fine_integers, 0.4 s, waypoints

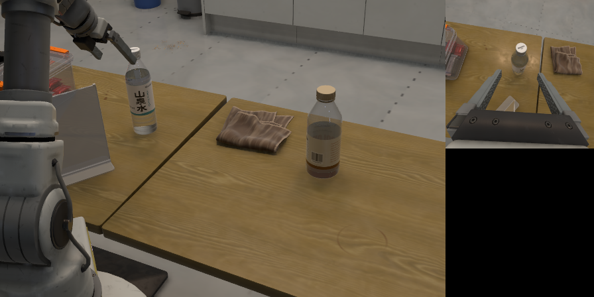R 227 599 242, 40 45 -80, 75 -66 0, 80. Camera 110 -642 801, 23 80 -56, 95 -31 -6
22728,59934,24195,-25177,-11300,-8363,7961

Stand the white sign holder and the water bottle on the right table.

done
